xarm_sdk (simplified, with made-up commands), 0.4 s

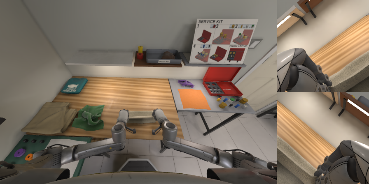R 486 -132 47, 36 6 -93, 91 17 37, 0, tips 17 44 135, 27 58 137, 6 55 136, -11 51 132. L 482 92 51, 37 0 -93, -93 0 -37, 0, tips 17 -42 134, 27 -54 136, 8 -53 135, -11 -52 131. Base. Head 0 48. Camera 132 0 736, 67 0 -75, 0 -100 0
right.set_servo_cartesian([486.4, -132.0, 47.5, 158.4, 0.1, 100.3])
right.set_gripper_position(0)
right.move_thumb(17.4, 43.8, 134.9)
right.move_index(26.8, 58.0, 136.8)
right.move_middle(5.9, 55.3, 136.2)
right.move_ring(-11.1, 51.2, 131.7)
left.set_servo_cartesian([481.7, 91.8, 51.0, -158.3, -0.3, -90.0])
left.set_gripper_position(0)
left.move_thumb(17.1, -42.1, 134.3)
left.move_index(26.6, -54.0, 135.7)
left.move_middle(7.5, -53.3, 135.4)
left.move_ring(-11.4, -51.6, 131.4)
base.move(0.0, 0.0, 0.0)
head.move(-0.1, 48.1)

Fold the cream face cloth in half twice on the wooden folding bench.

right.set_servo_cartesian([486.1, -131.8, 46.1, 158.4, 0.0, 100.4])
right.move_thumb(23.8, 88.8, 108.5)
right.move_index(18.1, 28.9, 121.8)
right.move_middle(5.4, 40.2, 128.0)
left.set_servo_cartesian([481.0, 91.5, 48.0, -158.1, -0.1, -90.0])
left.set_gripper_position(1)
left.move_thumb(23.1, -85.7, 109.3)
left.move_index(17.2, -27.3, 121.5)
left.move_middle(5.2, -39.7, 127.9)
left.move_ring(-11.4, -52.2, 131.3)
